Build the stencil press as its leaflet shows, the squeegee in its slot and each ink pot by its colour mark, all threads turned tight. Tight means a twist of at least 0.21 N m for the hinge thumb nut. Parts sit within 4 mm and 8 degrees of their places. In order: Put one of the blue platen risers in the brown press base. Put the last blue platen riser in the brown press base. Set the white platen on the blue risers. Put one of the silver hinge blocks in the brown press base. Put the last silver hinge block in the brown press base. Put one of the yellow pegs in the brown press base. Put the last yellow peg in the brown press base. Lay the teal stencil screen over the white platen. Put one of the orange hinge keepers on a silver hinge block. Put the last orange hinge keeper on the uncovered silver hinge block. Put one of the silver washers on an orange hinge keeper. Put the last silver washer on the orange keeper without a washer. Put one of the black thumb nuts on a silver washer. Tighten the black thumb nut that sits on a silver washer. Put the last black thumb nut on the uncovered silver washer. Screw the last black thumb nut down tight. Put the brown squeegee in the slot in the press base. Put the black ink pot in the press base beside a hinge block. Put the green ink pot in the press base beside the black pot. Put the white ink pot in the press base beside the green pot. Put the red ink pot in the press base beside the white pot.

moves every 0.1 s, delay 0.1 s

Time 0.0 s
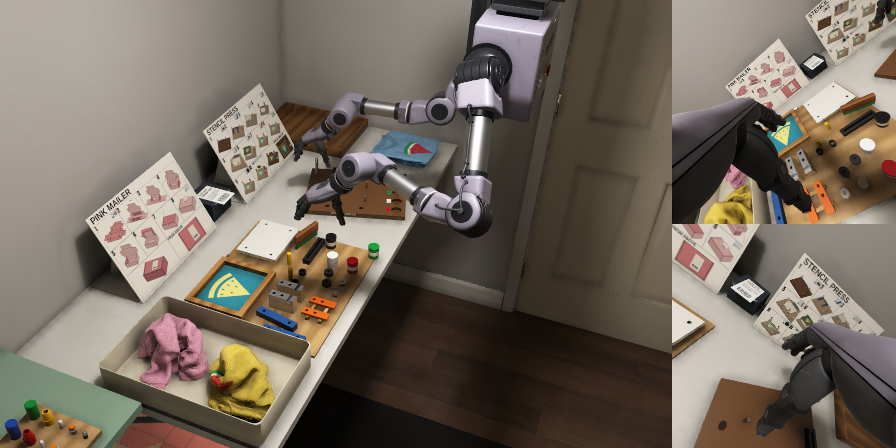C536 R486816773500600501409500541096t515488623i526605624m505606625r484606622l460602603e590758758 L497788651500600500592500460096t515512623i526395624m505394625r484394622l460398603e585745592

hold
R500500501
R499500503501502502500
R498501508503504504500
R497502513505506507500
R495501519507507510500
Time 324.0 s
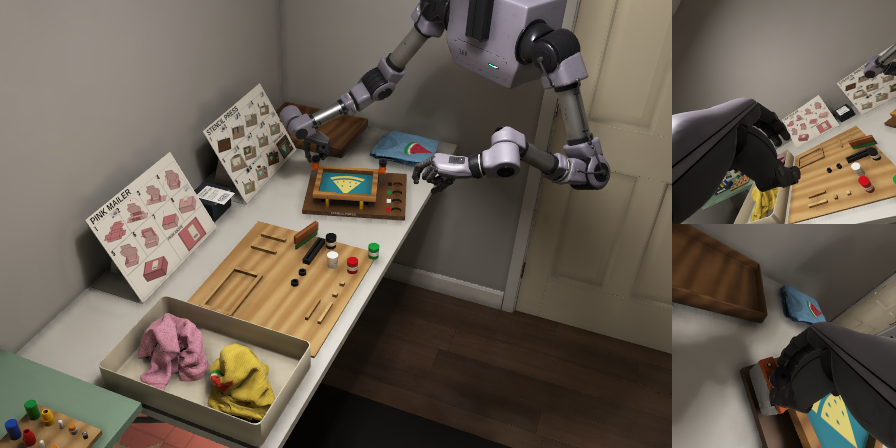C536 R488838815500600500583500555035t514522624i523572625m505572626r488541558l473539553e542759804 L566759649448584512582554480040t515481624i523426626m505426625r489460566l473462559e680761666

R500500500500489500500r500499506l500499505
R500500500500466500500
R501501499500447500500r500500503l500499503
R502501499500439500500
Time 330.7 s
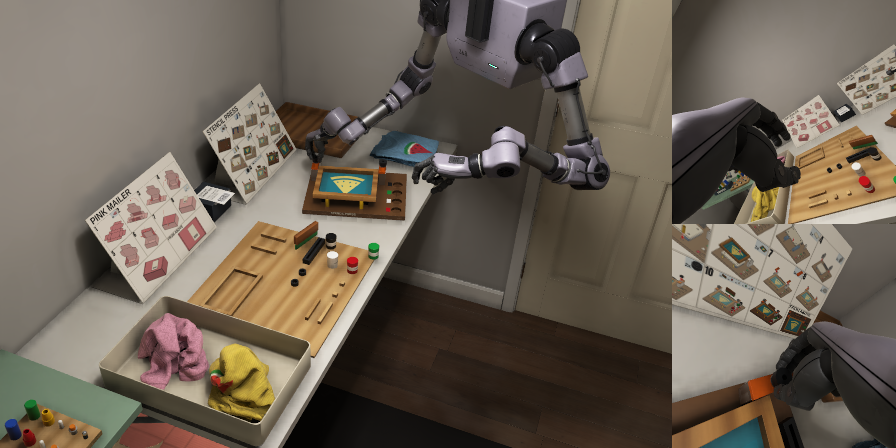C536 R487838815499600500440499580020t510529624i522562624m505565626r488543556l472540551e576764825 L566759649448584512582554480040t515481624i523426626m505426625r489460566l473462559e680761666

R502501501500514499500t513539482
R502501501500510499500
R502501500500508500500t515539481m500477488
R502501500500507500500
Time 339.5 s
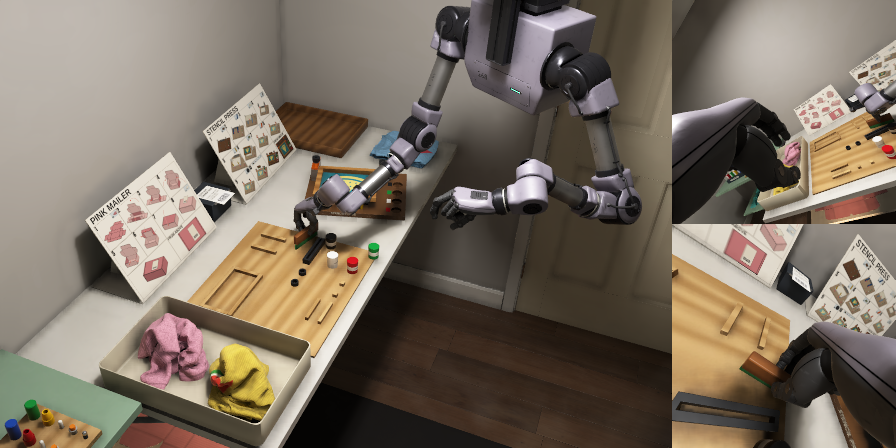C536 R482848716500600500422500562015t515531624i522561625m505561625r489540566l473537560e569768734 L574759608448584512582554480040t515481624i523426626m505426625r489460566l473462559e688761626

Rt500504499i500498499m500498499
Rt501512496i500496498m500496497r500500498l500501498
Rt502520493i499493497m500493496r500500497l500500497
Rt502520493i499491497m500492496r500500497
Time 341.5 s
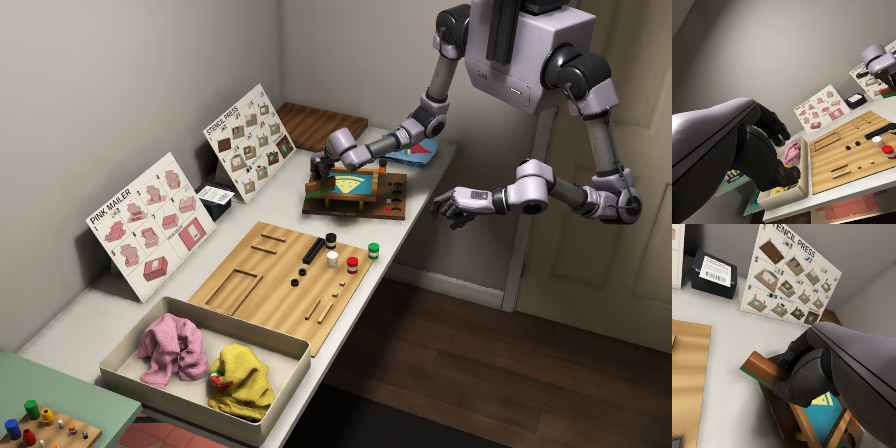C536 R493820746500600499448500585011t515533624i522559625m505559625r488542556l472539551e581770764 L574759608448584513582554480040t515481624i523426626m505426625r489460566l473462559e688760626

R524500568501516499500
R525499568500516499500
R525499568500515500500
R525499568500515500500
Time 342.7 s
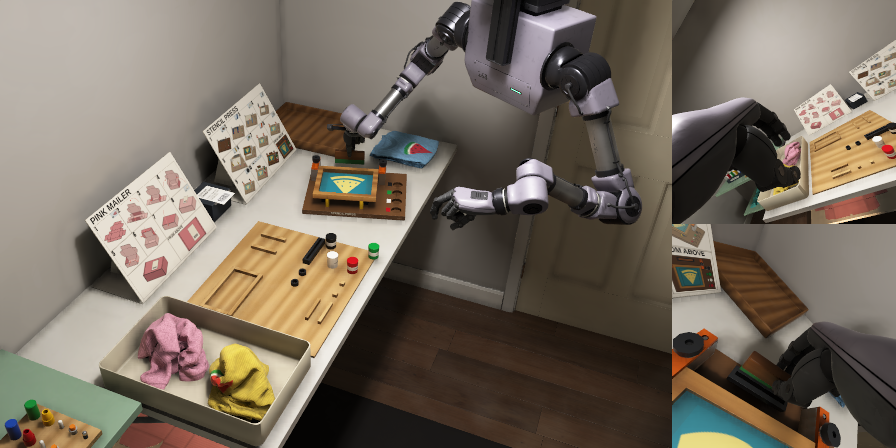C536 R519835818500600500510500600011t515533624i522559625m505559625r488542556l472539551e583742813 L574759608448584512582554480040t515481624i523426626m505426625r489460566l473462559e688761626

hold
hold
hold
R500501499500499502500
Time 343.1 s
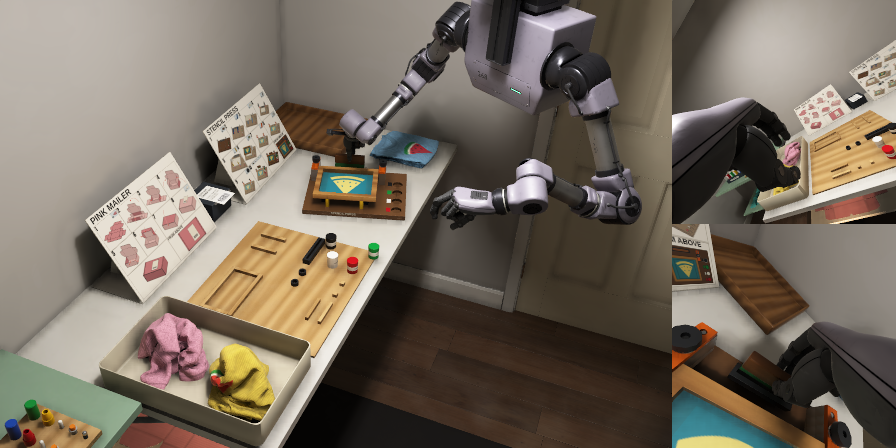C536 R519838818500600500511500599011t515533624i522559625m505559625r488542556l472539551e584745810 L574759608448584512582554480040t515481624i523426626m505426625r489460566l473462559e688761626

R501501500501499505500
R503502501501499506500
R502504501500499504500
R501506500
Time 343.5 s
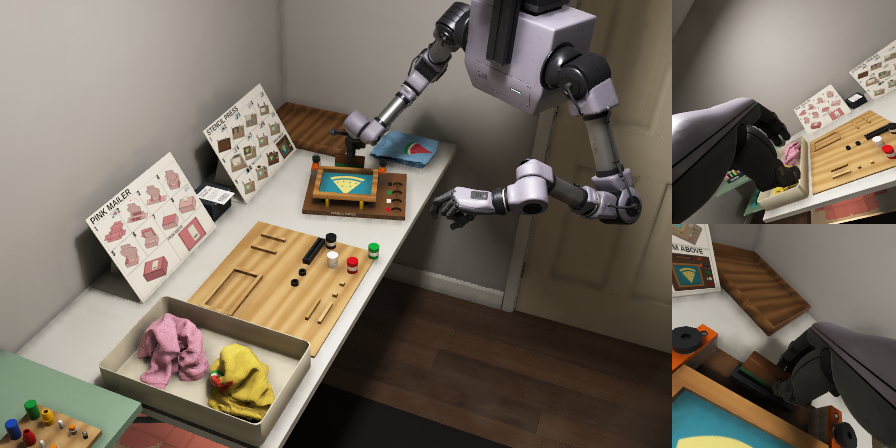C536 R520839818494600501509500600011t515533624i522559625m505559625r488542556l472539551e586745811 L574759608448584512582554480040t515481624i523426626m505426625r489460566l473462559e688761626

R500505499
R502504500
R501504500500500499500
R499505500500500497500
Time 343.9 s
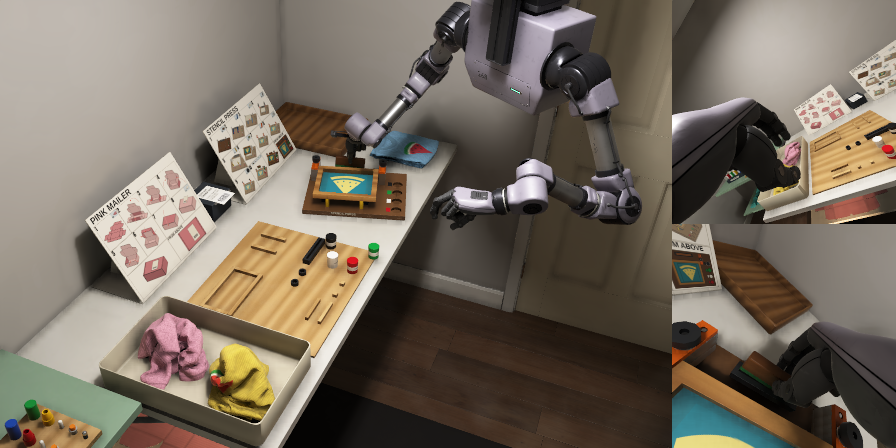C536 R520840818494600501509500600011t515533624i522559625m505559625r488542556l472539551e587747810 L574759608448584512582554480040t515481624i523426626m505426625r489460566l473462559e688761626

R498505500500500496500
R498505500500500497500
R498506501500500497500
R498506500
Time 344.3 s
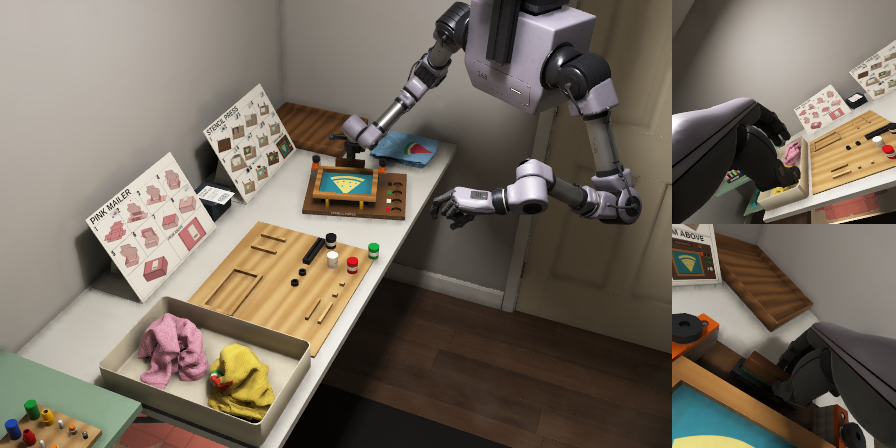C536 R520843818498600501509500600011t515533624i522559625m505559625r488542556l472539551e585749807 L574759608448584512582554480040t515481624i523426626m505426625r489460566l473462559e688761626

R498505500500500498500
hold
R500502500
hold
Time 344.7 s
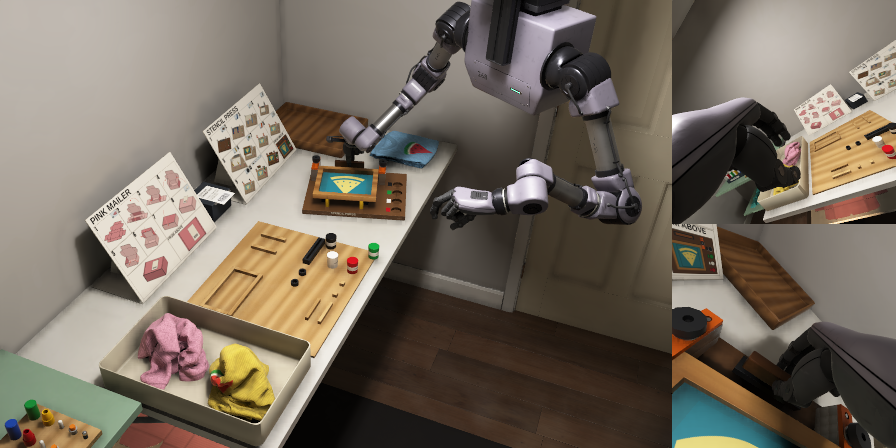C536 R519845818501600500509499600011t515533624i522559625m505559625r488542556l472539551e584751805 L574759608448584512582554480040t515481624i523426626m505426625r489460566l473462559e688761626

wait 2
Rt502514496i499493498m500494498r500501500l500501500
Rt501505499i500498499m500498499
Rt500499500i500501500m500501500r500499500l500499500
Rr500499500l500499500
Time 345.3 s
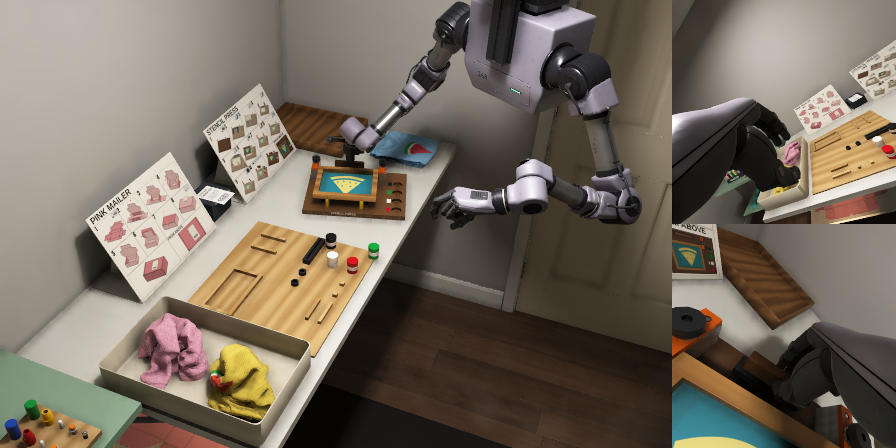C536 R519845818501600501509499600013t515532624i522560625m505560625r488542556l472540551e584751804 L574759609448584512582554480040t515481624i523426626m505426625r489460566l473462559e688761626

Rt500499500i500501500m500501500
hold
Rt500497500i500503500m500503500
hold
Ri500503500m500503500r500500501l500500501
Ri500502500m500502500r500499505l500499504
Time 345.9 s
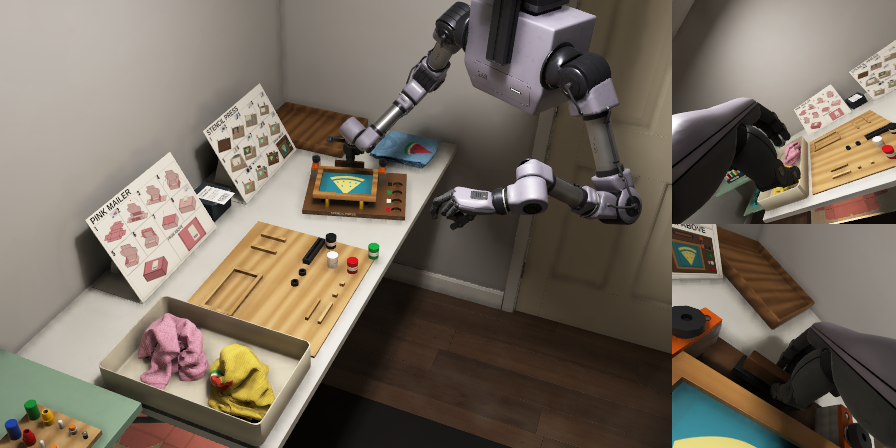C536 R519845818501600501509499600020t515529624i522563625m505563625r488542556l473539551e584751804 L574759608448584512582554480040t515481624i523426626m505426625r489460566l473462559e688761626

Ri500502500m500502500r500499507l500499505
Rr500498506l500499505
Rr500500505l500500504
Rr500500503l500500503
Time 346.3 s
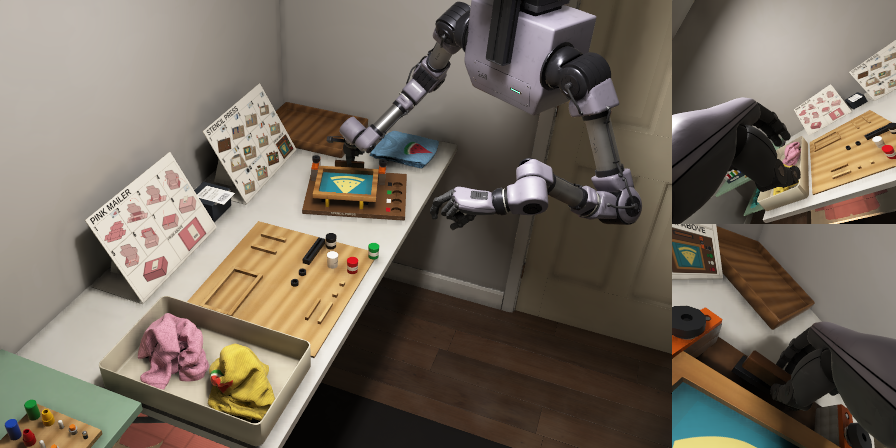C536 R519845818501600501509499600022t515528624i522565625m505565625r489540563l473538556e584751804 L574759608448584512582554480040t515481624i523426626m505426625r489460566l473462559e688761626

hold
R500498500r500500501
R499487500
R499475497499498500500t500497500i500503500m500503500
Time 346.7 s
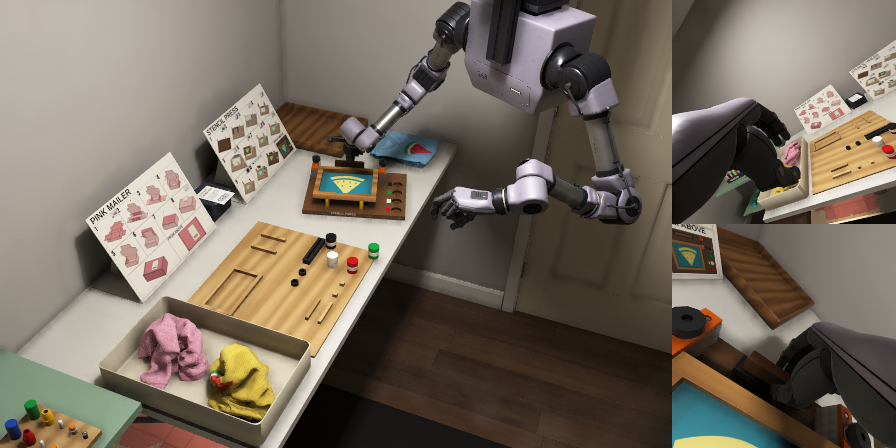C536 R519844818501600500509499600022t515528624i522566625m505566625r489540566l473538559e584751805 L574759608448584512582554480040t515481624i523426626m505426625r489460566l473462559e688761626

R496473481499489500500t500494500i501506500m500506500
R494481461500480500500t500491500i501509500m500509500
R492492443500474500500t500490500i501509500m500509500
R490498435500470500500
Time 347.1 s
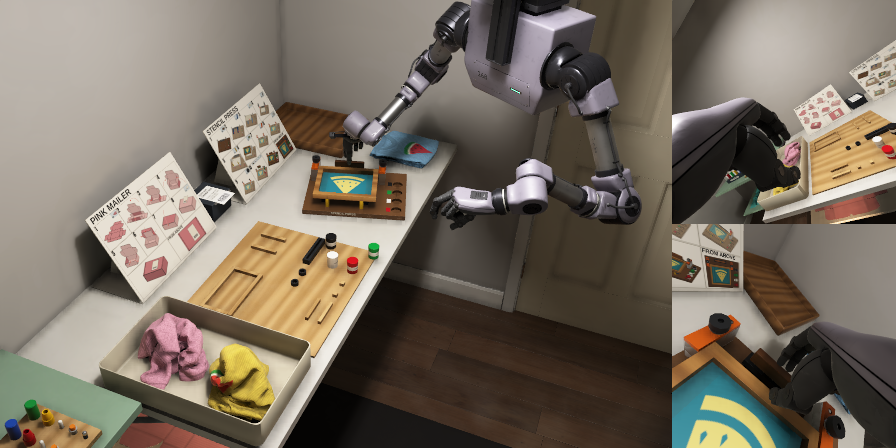C536 R518835810500600500495500600034t515523624i523571625m505571625r489540566l473538559e586746810 L574759609448584512582554480040t515481624i523426626m505426625r489460566l473462559e688761626

R489501430499469500500
R489501428499468500500
R488501430500469501500
R488502430500469501500
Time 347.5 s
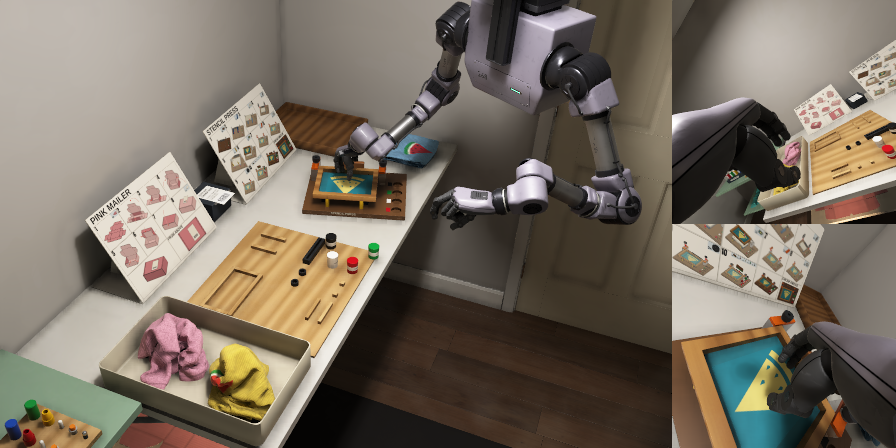C536 R513835780501600500449500586046t515516624i523577625m505577625r489540566l473538559e595759795 L574759608448584512582554480040t515481624i523426626m505426625r489460566l473462559e688761626

R489502429499468501500
R489502429499468500500
R489501431499469500500
R488501429499468500500
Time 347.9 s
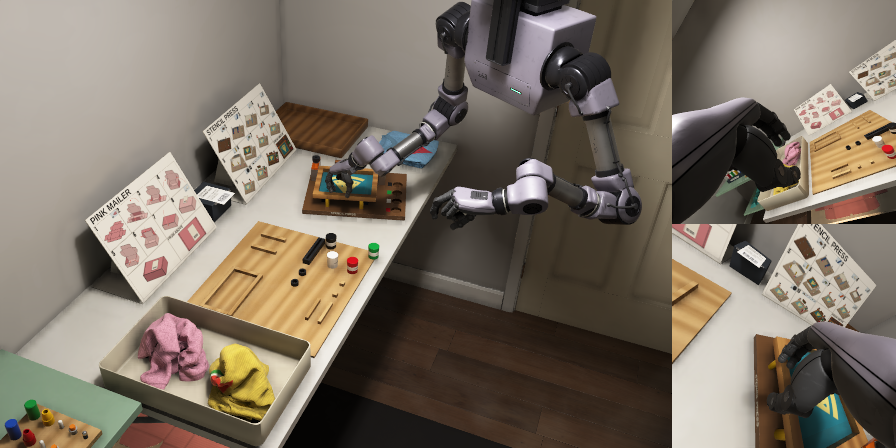C536 R509836751501600501417500556046t515516624i523577625m505577625r489540566l473538559e600767776 L574759609448584512582554480040t515481624i523426626m505426625r489460566l473462559e688761626

R489501430499469500500
R489502430499469500500
R490504436499471501500
R491507444499474501500
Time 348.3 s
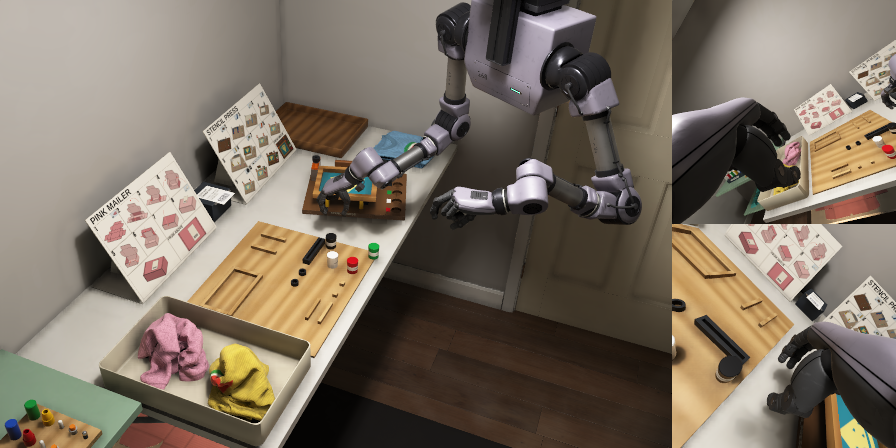C536 R505836723501600501401501515046t515516624i523577625m505577625r489540566l473538559e600772758 L574759608448584512582554480040t515481624i523426626m505426625r489460566l473462559e688761626

R494515463499480500500
R497521482499487500500
R500517495499493500500
hold
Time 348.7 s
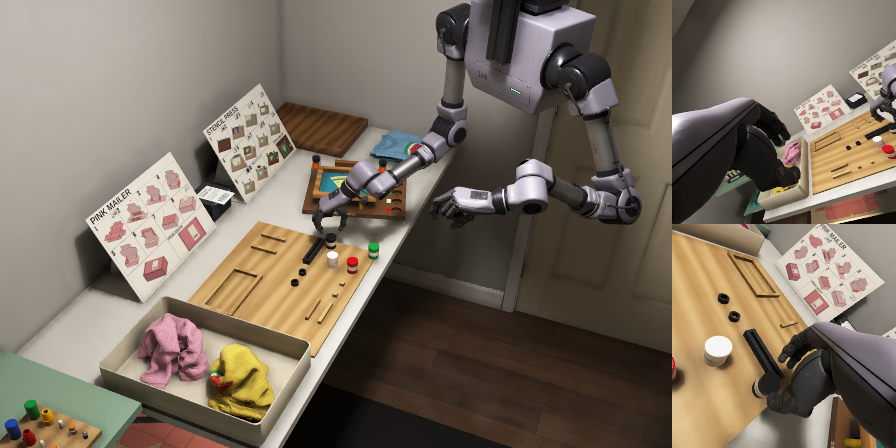C536 R502842709500600501401500490046t515516624i523577625m505577625r489540566l473538559e596772749 L574759609448584512582554480040t515481624i523426626m505426625r489460566l473462559e688761626

hold
R500500501
hold
hold
hold
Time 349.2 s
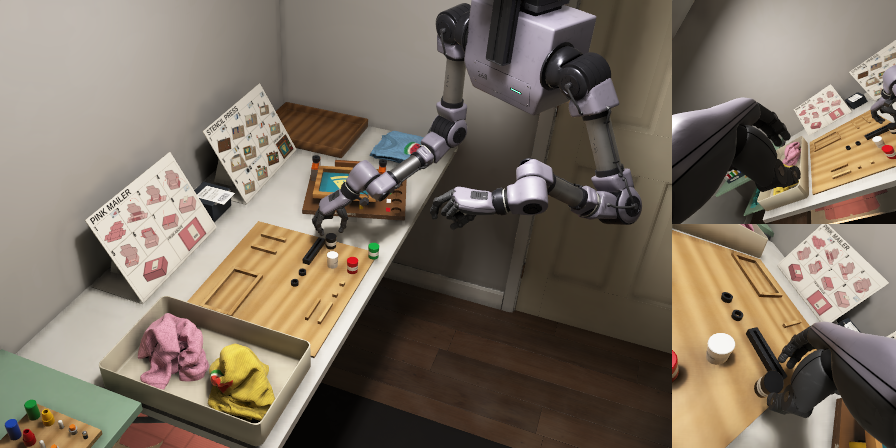C536 R503843709500600500401500489046t515516624i523577625m505577625r489540566l473538559e596772749 L574759608448584512582554480040t515481624i523426626m505426625r489460566l473462559e688761626

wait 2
R500505501
R500510501
R500512500
R500511500
R500509500
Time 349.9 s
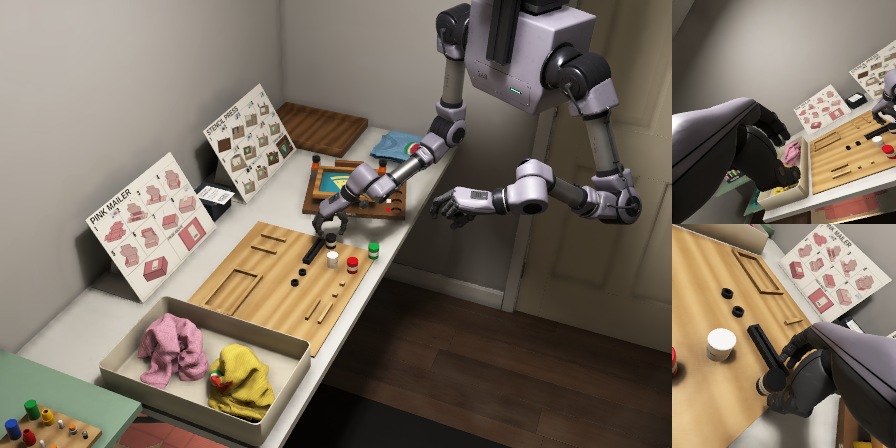C536 R503846710500600500401500489046t515516624i523577625m505577625r489540566l473538559e595772749 L574759608448584512582554480040t515481624i523426626m505426625r489460566l473462559e688761626

R500507500
R499504499
hold
R500500500
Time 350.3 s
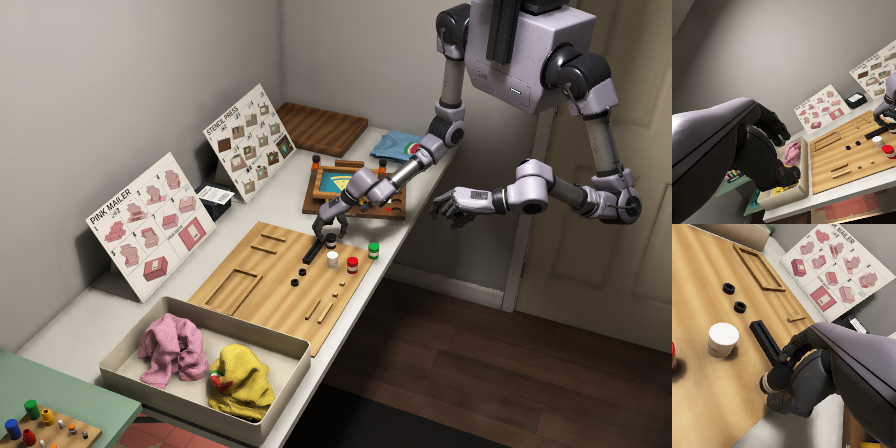C536 R503849710500600500401500489046t515516624i523577625m505577625r489540566l473538559e594772748 L574759608448584512582554480040t515481624i523426626m505426625r489460566l473462559e688761626

Rt500502500i500499500m500499500
Rt500506500i500495500m500495500
Rt500509500i499492500m500492500
Rt500511500i499490500m500490500
Rt500501500i500499500m500499500
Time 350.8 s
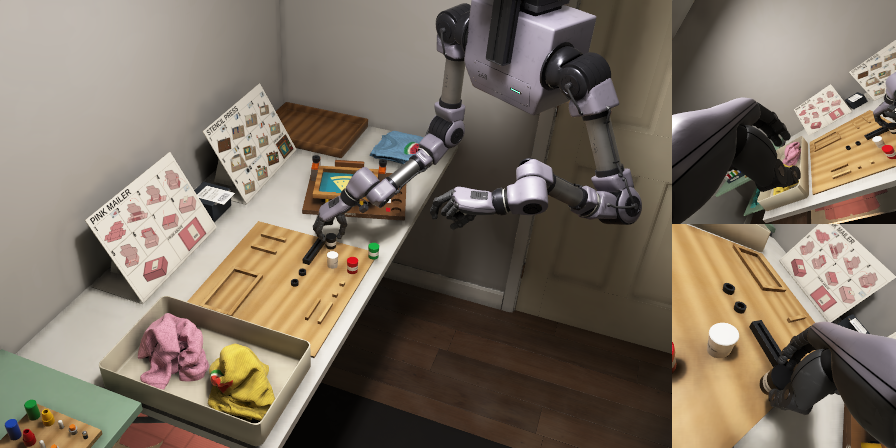C536 R503849710500600500401500489034t515523624i523571625m505571625r489540566l473538559e594772748 L574759608448584512582554480040t515481624i523426626m505426625r489460566l473462559e688761626

Rt501507499i500497499m500498499r500500499l500500499
Rt502515496i500494498m500494497r500500497l500500497
Rt502520495i499491498m500491497
Rt502518495i499491498r500500497
Rt502518495i499489498m500490497r500500497l500500498
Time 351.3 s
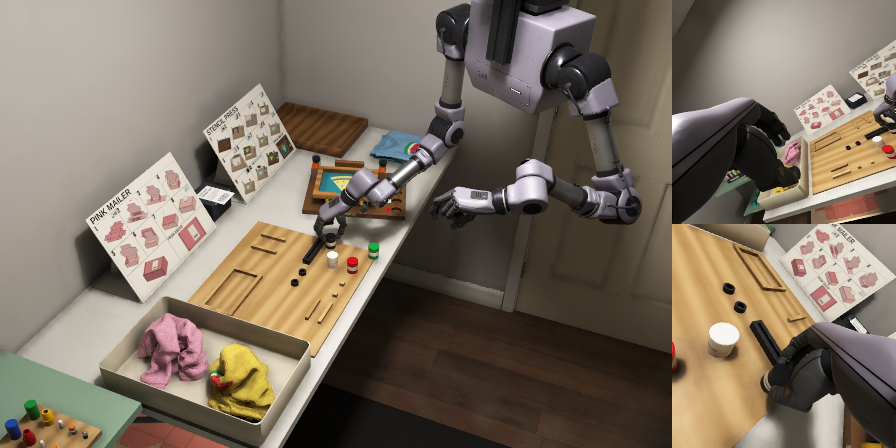C536 R503849710500600500401500489029t515526624i523570625m505569625r489540563l473538557e594772748 L574759608448584512582554480040t515481624i523426626m505426625r489460566l473462559e688761626

Rt502518495l500500498
Rr500500497l500500498
Rl500501498
R500499500r500501497l500501498
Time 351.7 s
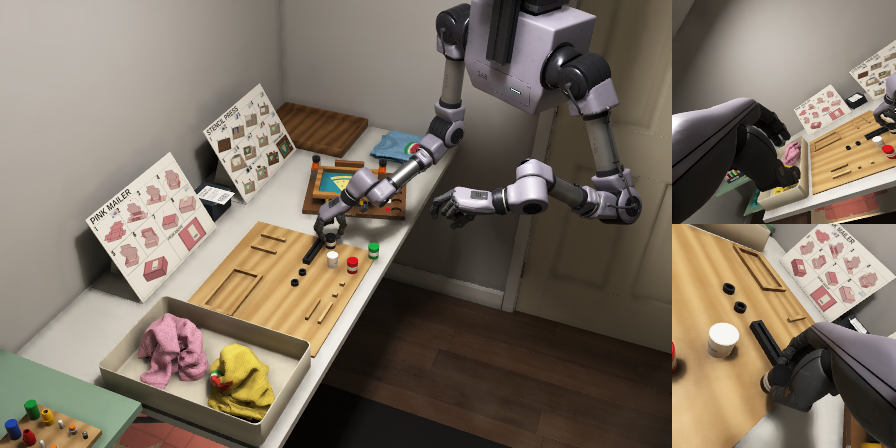C536 R503849709500600500401500489028t515526624i522570625m505569625r489540560l473538554e594772748 L574759608448584512582554480040t515481624i523426626m505426625r489460566l473462559e688761626

R500490500
R500479501500501500500r500501498l500501498
R501464502500506500500
R504454505500513500500
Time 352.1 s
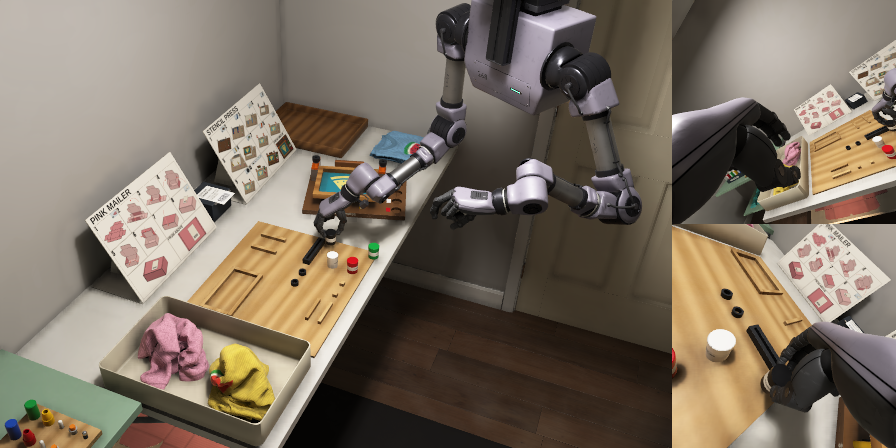C536 R503844710500600500400500490028t515526624i522569625m505569625r488541557l472539552e595772749 L574759609448584512582554480040t515481624i523426626m505426625r489460566l473462559e688761626

R512450516500519500500r500501499l500501499
R520454529500523500500
R529467543500526499500
R535482551501527499500
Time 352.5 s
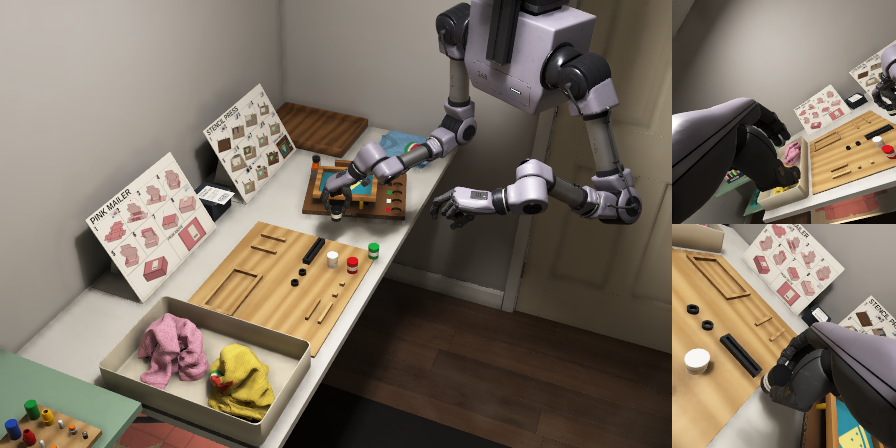C536 R507826716500600499401500513028t515526624i522569625m505569625r488542556l472540551e604772751 L574759608448584512582554480040t515481624i523426626m505426625r489460566l473462559e688760626

R537494556501526500500
R539499557501526500500
R539500558501527500500
R539500557501527499500
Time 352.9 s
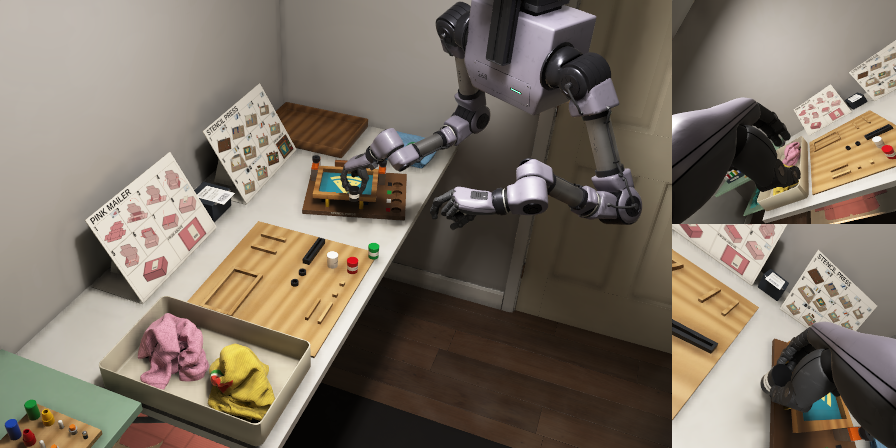C536 R524821741500600499415500552028t515526624i522569625m505569625r488542556l472540550e616768764 L574759609448584513582554480040t515481624i523426626m505426625r489460566l473462559e688760626

R538501556500526499500
R538501556500526500500
R538500557501526500500
R538500556501526499500
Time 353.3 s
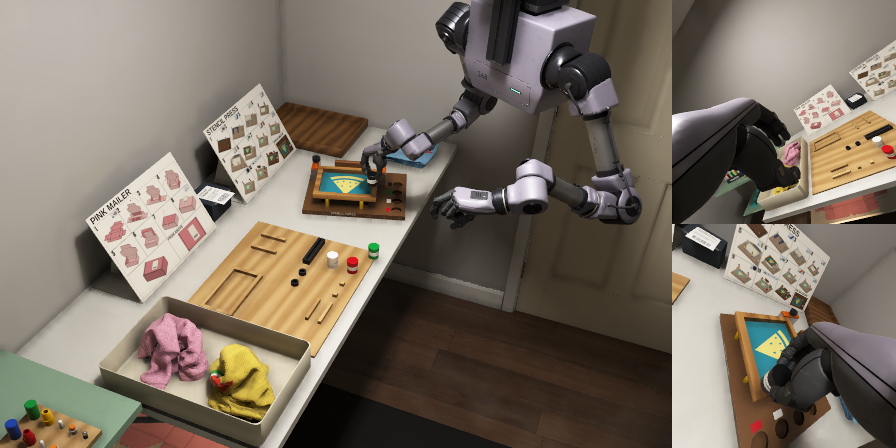C536 R539821764499600499440501580028t515526624i522569625m505569625r488542556l472540550e624759781 L574759608448584513582554480040t515481624i523426626m505426625r489460566l473462559e688760626

R538501556501526499500
R537503555501526500500
R536513553501526500500
R532525547500525499500t501519494r500501500
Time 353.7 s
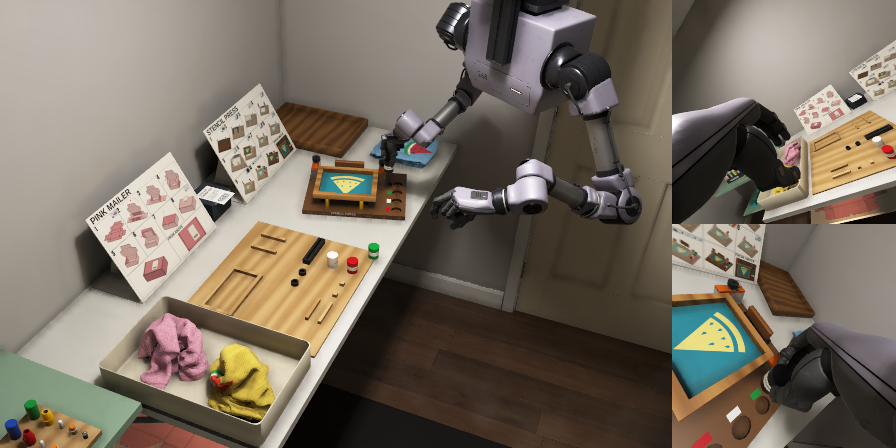C536 R555822786499600499473500596028t515526624i522569625m505569625r488542556l472540550e627746800 L574759609448584513582554480040t515481624i523426626m505426625r489460566l473462559e688760626

R525538536500524499500
R514543521501521499500
R506541509501516500500
R502531502500509500500
